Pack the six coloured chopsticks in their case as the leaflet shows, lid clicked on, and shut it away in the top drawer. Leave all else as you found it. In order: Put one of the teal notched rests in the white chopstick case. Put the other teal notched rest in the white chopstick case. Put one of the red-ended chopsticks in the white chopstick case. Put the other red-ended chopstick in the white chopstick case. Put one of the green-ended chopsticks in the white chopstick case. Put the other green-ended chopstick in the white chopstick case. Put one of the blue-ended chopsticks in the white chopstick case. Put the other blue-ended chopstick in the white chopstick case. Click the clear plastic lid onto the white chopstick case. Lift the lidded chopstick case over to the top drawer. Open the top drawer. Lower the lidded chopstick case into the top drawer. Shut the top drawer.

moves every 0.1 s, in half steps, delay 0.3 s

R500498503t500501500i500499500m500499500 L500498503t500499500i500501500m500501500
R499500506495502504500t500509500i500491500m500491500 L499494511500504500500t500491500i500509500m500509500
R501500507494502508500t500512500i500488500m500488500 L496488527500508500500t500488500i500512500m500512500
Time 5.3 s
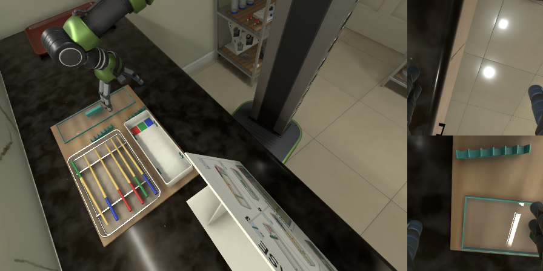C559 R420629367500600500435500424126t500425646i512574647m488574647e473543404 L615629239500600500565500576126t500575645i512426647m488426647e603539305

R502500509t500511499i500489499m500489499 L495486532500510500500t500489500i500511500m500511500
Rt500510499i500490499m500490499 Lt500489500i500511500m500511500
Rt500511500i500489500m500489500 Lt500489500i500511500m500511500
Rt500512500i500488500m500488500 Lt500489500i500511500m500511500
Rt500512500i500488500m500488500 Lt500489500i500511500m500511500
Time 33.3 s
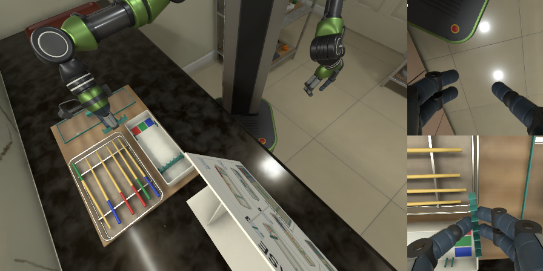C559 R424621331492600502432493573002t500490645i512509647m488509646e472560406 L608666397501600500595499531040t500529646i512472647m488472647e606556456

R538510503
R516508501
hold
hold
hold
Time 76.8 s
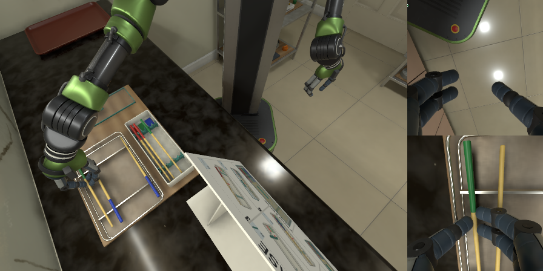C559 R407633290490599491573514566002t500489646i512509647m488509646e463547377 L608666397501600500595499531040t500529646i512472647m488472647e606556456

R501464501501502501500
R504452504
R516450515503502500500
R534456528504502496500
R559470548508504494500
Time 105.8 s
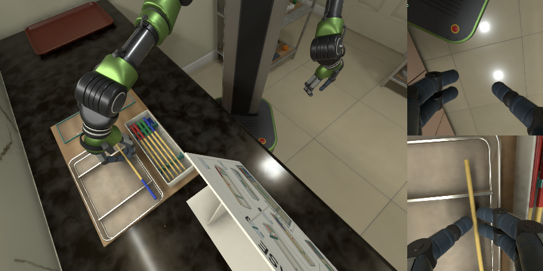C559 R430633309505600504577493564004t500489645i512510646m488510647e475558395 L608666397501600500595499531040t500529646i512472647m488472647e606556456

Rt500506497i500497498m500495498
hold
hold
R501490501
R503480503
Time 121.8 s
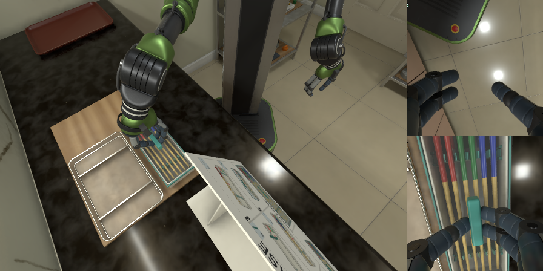C559 R454626318507600506578491562008t500488643i512513646m488513646e484562408 L608666397501600500595499531040t500529646i512472647m488472647e606556456

R503486500501500499500i500480491
R501480501
R501478501
R500478503501500501500t500522488
R500478503
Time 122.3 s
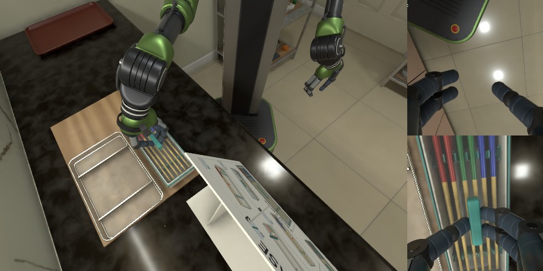C559 R455625317507600507578490562008t500488644i512512646m488513646e484562408 L608666396501600500595499531040t500529646i512472647m488472647e606556456

R500482503
R501486501
hold
hold
R500494503
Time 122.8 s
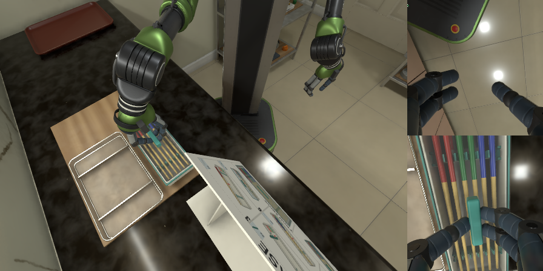C559 R455621317507599508578490562008t500488643i512512646m488512646e484562408 L608666397501600500595499531040t500529646i512472647m488472647e606556456

hold
R500496503
hold
R503496503
R506490505
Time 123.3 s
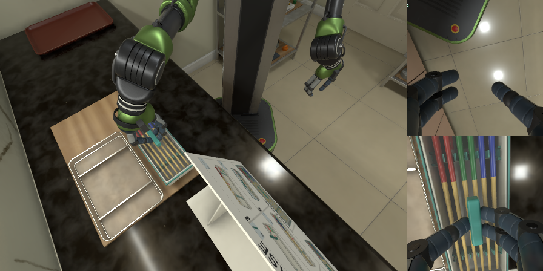C559 R455621317507599508578490562008t500488643i512512646m488512646e484562408 L608666397501600500595499531040t500529646i512472647m488472647e606556456

R512480511
R521468516
R531460523500498500500
R542456528500492500500
R555460537500484500500
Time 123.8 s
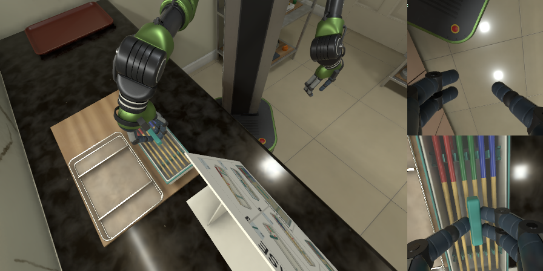C559 R456619318507599508578490562008t500488643i512512646m488512646e484562409 L608666396501600500595499531040t500529646i512472647m488472647e606556456

R570468545500472500500
R582474553500464500500
R587478558500460500500
R590480558501458499500
R589480560501456499500
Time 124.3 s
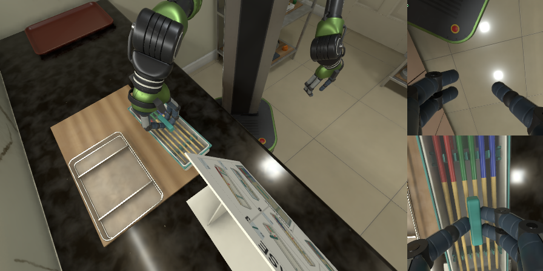C559 R467611325505600508571491570008t500488643i512512646m488512646e487563417 L608666396501600500595499531040t500529646i512472647m488472647e606556456

R590480558501456499500
R592480560500454497500
R592480560500456497500
R592480560500456497500
R589482560500456500500
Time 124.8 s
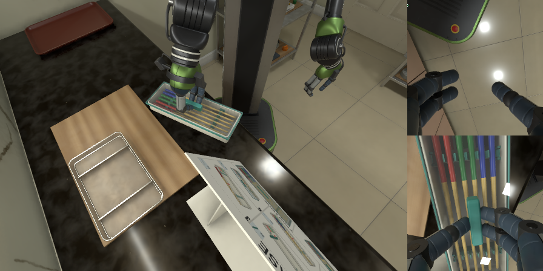C559 R486607337502600510546490588008t500488643i512512646m488513646e487563431 L608666397501600500595499531040t500529646i512472647m488472647e606556456

R586482557500458500500
R577484552501462499500
R561486540501470499500
R541490527501480499500
R523494513
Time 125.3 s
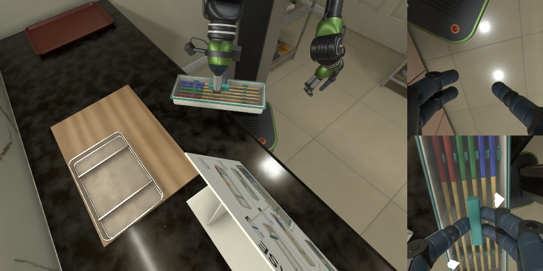C559 R505604349499600509515491598008t500488643i512512646m488513646e482561442 L608666397501600500595499531040t500529646i512472647m488472647e606556456

hold
hold
hold
hold
B498501496
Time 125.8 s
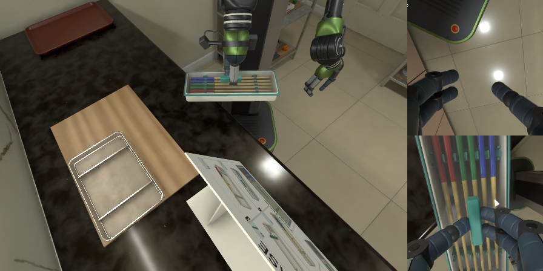C559 R512602354498599510504490599008t500488643i512512646m488513646e478560443 L608666397501600500595499531040t500529646i512472647m488472647e606556456

B495504487
B490508476
B486511466
B481514456
B478517447
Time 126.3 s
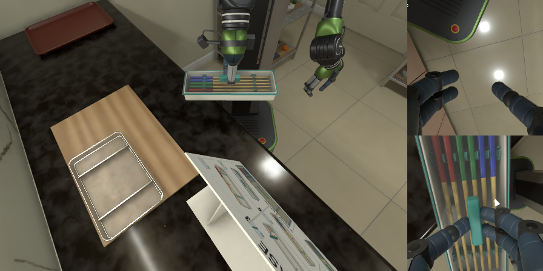C559 R510603356499599510506490599008t500488643i512512646m488513646e479560445 L608666396501600500596499529040t500529646i512472647m488472647e607556455

B475520439
B473523432
B470525426
B469526422
B468527419
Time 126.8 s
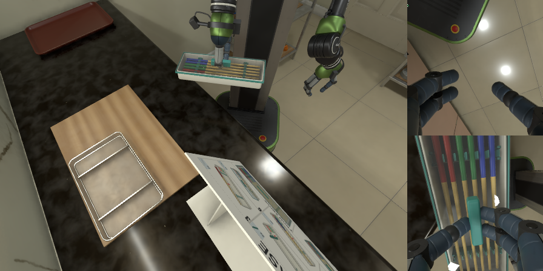C559 R505602374501599510524490596008t500488643i512512646m488513646e489560465 L608666396501600500599499511040t500529646i512472647m488472647e617556454

B468528418
B467528419
B468527421
B470525424
B472524429
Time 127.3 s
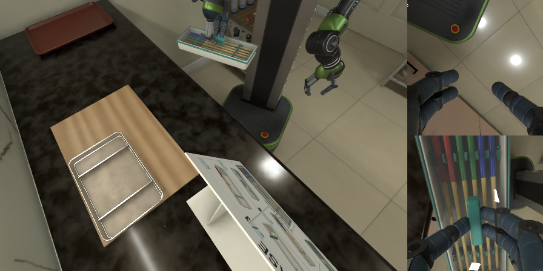C559 R503602403504599509551490585008t500488643i512512646m488513646e514560495 L608666394501600500598499482040t500529646i512472647m488472647e633556447

B474521435
B477519442
B480516451
B484513461
B488509471
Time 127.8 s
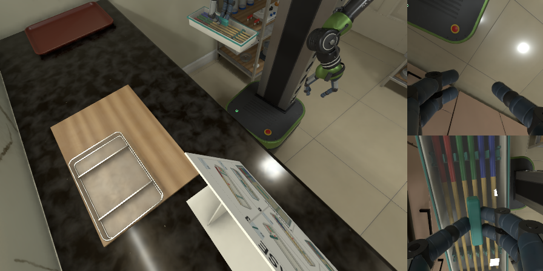C559 R508602429506600508572490569008t500488643i512512646m488513646e544560515 L607666393500600499590500457040t500529646i512472647m488472647e646556437

B492505482
B496502492
hold
hold
hold
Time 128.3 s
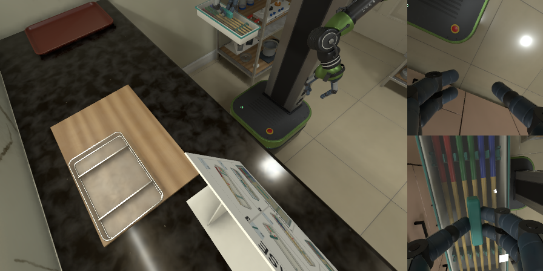C559 R513602439507600507579490560008t500488643i512512646m488513646e560560522 L607666392500600500585500447040t500529646i512472647m488472647e651556431

hold
hold
hold
R500506502e500508500 L500508500e500508500
R500522500e500524500 L500524500e500524500
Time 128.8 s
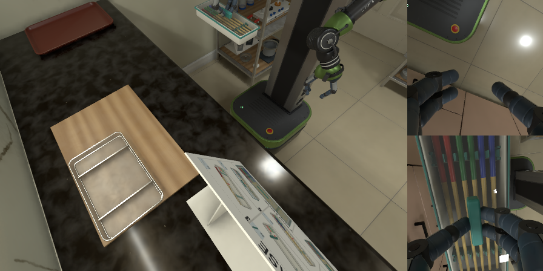C559 R512602439507599508579490560008t500488643i512512646m488513646e560560522 L607666392500600499585499447040t500529646i512472647m488472647e651556431

R500542500e500540500 L500542500e498542500
R500556500e500550502 L500558500e496552499
R500560500e500552502 L500562500e495556497
R502558502e500552502 L500560502e495554497
R502552502e500552500 L500554502e500552498
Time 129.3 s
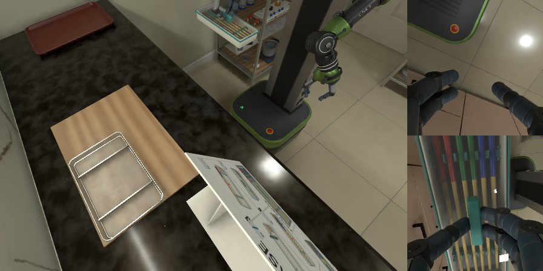C559 R512607439507599507579490560008t500488643i512512646m488513646e560563522 L607671392500600499585499447040t500529646i512472647m488472647e651559431

R502550502t500523488i500481492e500552500 L500552500e500552500
R500548502e500552500 L500550500e502552502
R500544500e500554498 L500546500e502552502
R500534500e499552496 L500536500e509548505
R500520500 L500522500
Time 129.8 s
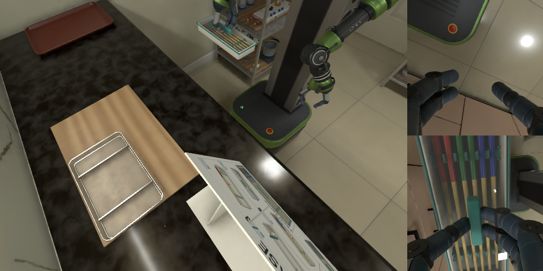C559 R513620439507599508579490560008t500488643i512512646m488513646e560574522 L607684392500600499585499447040t500529646i512472647m488472647e650570430

hold
L502502502
hold
hold
hold
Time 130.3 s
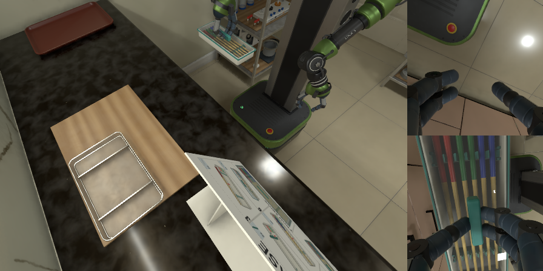C559 R512625439507599507579490560008t500488643i512513647m488513646e560583522 L607689392500600499585499447040t500529646i512472647m488472647e651579431

E508500
E532500
E565500
E598500
E621500
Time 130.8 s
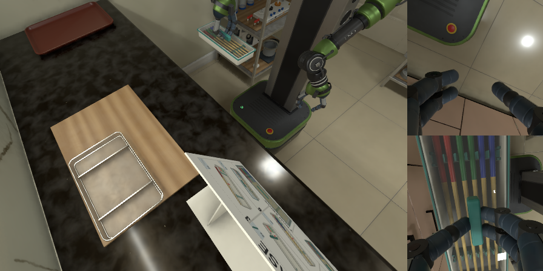C559 R512626439507599507579490560008t500488643i512513647m488513646e560583522 L607690392500600499585499447040t500529646i512472647m488472647e651579431

E628500
E617500
E589500
hold
hold
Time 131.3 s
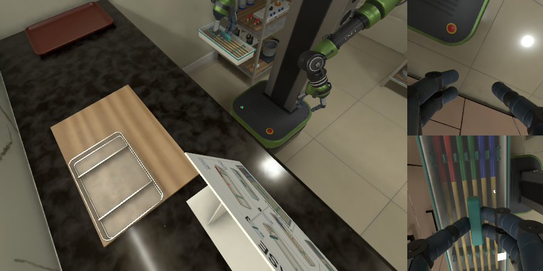C559 R512626439507599507579490560008t500488643i512513647m488513646e560583522 L607690392500600499585499447040t500529646i512472647m488472647e651579431

hold
hold
hold
hold
hold
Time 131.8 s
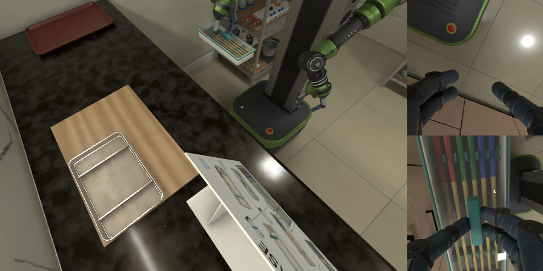C559 R512626439507599507579490560008t500488643i512513647m488513646e560583522 L607690392500600499585499447040t500529646i512472647m488472647e651579431

L487496497502494504500
L471490495504488508500
L440482489509476517500
L418474485512466524500
L396468480514458531500
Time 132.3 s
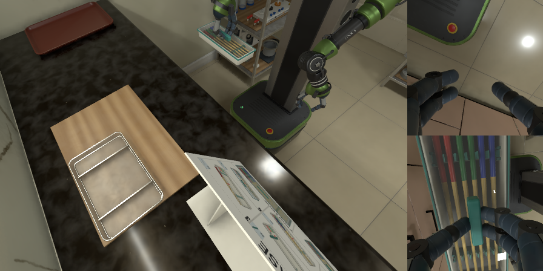C559 R512626439507599507579490560008t500488643i512513647m488513646e560583522 L606689392499600500585501448040t500529646i512472647m488472647e651579431

L389466480513456533500
L385464479510454536500
L386464480509454537500
L386464480506452538500
L385464482503452538500
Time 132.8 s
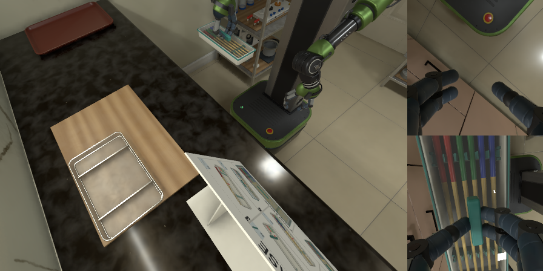C559 R512626439507599507579490560008t500488643i512513647m488513646e560583522 L586684389480598505594521473040t500529646i512472647m488472647e644581432

L383466481501452538500
L384466483498454539500
L384466483495454539500
L385466485493454538500
L385466485491454538500
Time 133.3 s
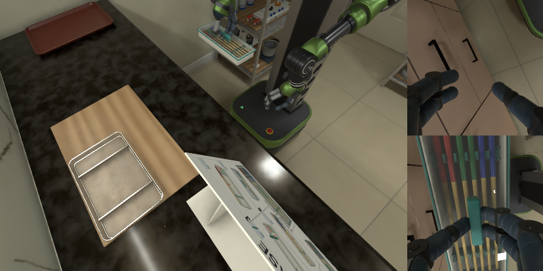C559 R512626439507599508579490560008t500488643i512513647m488513646e560583522 L561676384453588496588547507040t500529646i512472647m488472647e638583428

L385466485489454537500
L391472484486456535500
L399480480487460530500
L417492474488468526500
L434502471490474520500
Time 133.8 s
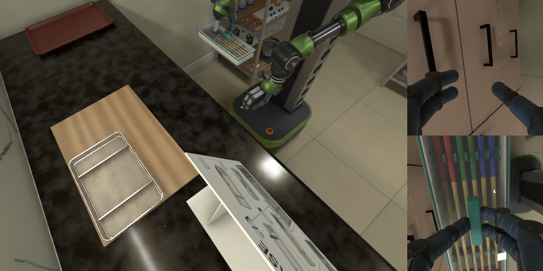C559 R512626439507599508579490560008t500488643i512513647m488513646e560583522 L535669380437572471566569529040t500529646i512472647m488472647e634584422

L454506474492482514500
L469506481494488508500
L486504489
hold
hold
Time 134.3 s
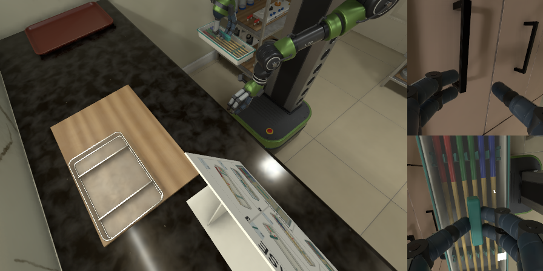C559 R512626439507599508579490560008t500488643i512513647m488513646e560583522 L519668374435559452547581535040t500529646i512472647m488472647e624586417

L500498500
hold
hold
hold
L497500498
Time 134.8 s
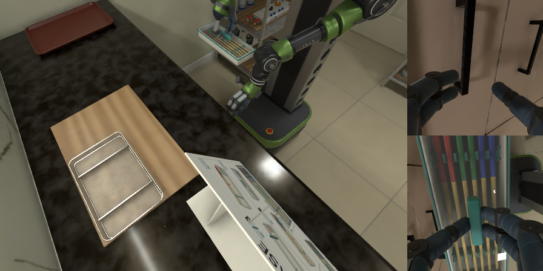C559 R512626439507599508579490560008t500488643i512513647m488513646e560583522 L518668373435558450546582535040t500529646i512472647m488472647e622586416

L491504493
L481508485
L473512482
L470512480
L470512480
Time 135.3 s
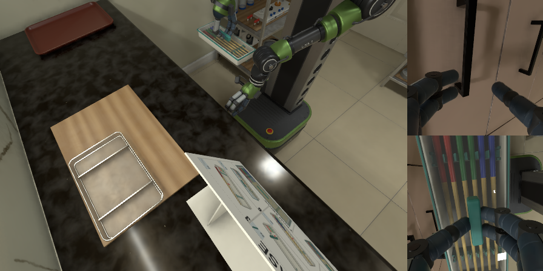C559 R512626439507599508579490560008t500488643i512513647m488513646e560583522 L517669372435557450545582535040t500529646i512472647m488472647e621586416

L475510480
L479506484
L481504485
L484504488
L487504490
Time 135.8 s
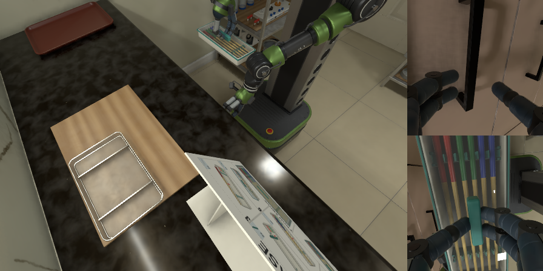C559 R512626439507599508579490560008t500488643i512513647m488513646e560583522 L511671368435557450545582535040t500529646i512472647m488472647e613586413

L492502494
hold
hold
L500498500
Lt500495500i500505500m500505500
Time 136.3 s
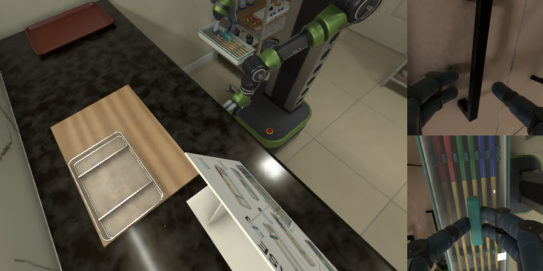C559 R512626439507599508579490560008t500488643i512513647m488513646e560583522 L508673365435558450546582535040t500529646i512472647m488472647e608585412

hold
Lt500495500i500505500m500505500
Lt500495500i500505500m500505500
Lt500495500i500505500m500505500
Lt500495500i500505500m500505500
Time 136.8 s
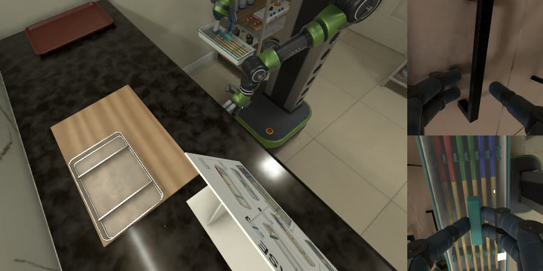C559 R512626439507599508579490560008t500488643i512513647m488513646e560583522 L507673365435558450546582535032t500525646i512476647m488476647e608585411

Lt500495500i500505500m500505500
Lt500495500i500505500m500505500
Lt500495500i500505500m500505500
Lt500495500i500506500m500505500
Lt500499500i500506500m500506500
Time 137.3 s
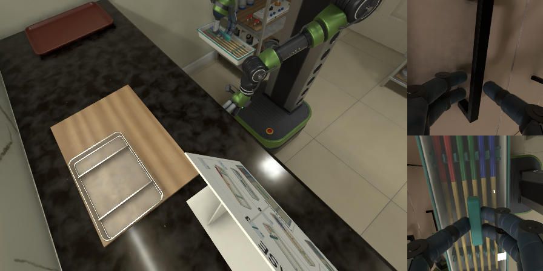C559 R512626439507599507579490560008t500488643i512513647m488513646e560583522 L507673365435558450546582535018t500518646i512483647m488483647e608585411

Lt500501500i500506500m500506500
Li500506500m500506500
Lt500497499i500501499m500501499
Lt500486494i500508496m500508496
Lt500475488i500516492m500516492
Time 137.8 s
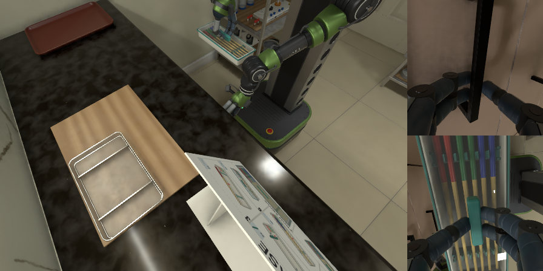C559 R512626439507599508579490560008t500488643i512513647m488513646e560583522 L507673365435558450546582535009t500516646i512490647m488490647e608585411

Lt500470483i500522488m500522488
Lt500473484
Lt500474484i500520489m500519489
hold
hold
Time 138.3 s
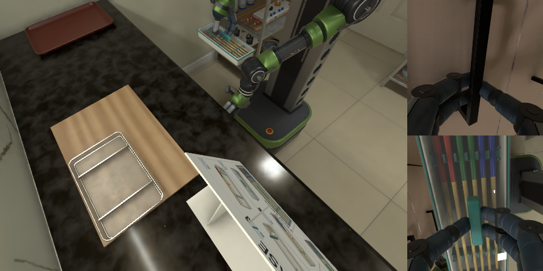C559 R512626439507599508579490560008t500488643i512513647m488513646e560583522 L507674364435558450546582535000t500509644i512496645m488496645e607585411

L513488510
L517488513
L527488521
L540490531
L555490543
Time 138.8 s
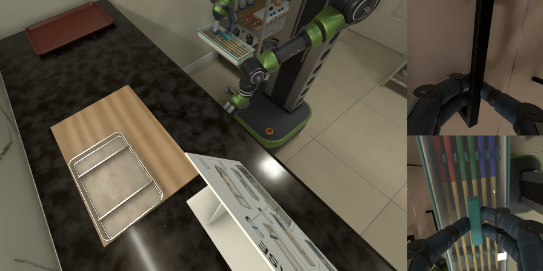C559 R512626439507599508579490560008t500488643i512513647m488513646e560583522 L506674364435558450546582535000t500508643i512498644m488497644e606585411

L570490554
L581490562
L587490567
L589490569
L590490570
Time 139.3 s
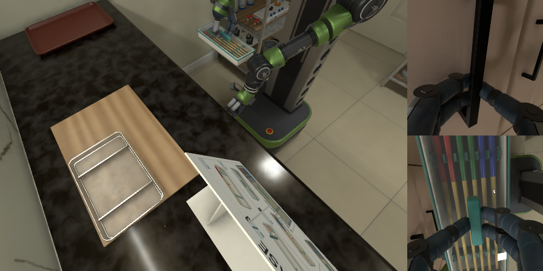C559 R512626439507599508579490560008t500488643i512513647m488513646e560583523 L514674370435558450546582535000t500508643i512498644m488497644e614586414

L590490570
L589490571
L589490571
L587490570
L586490569
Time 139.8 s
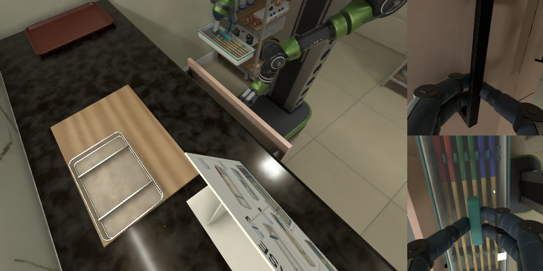C559 R512626439507599508579490560008t500488643i512513647m488513646e560583522 L530674382436558450546582535000t500508643i512498644m488497644e631585417

L581490565
L567492554
L551490542
L532490527
hold
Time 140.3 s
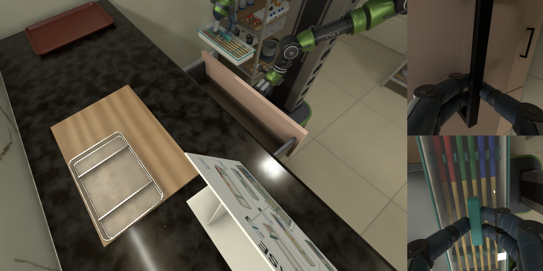C559 R512626439507599508579490560008t500488643i512513647m488513646e560583522 L546674395436558450546582535000t500508643i512498644m488497644e646582415

hold
hold
R502500491 L508490509
R498504476
R494510449500500500500
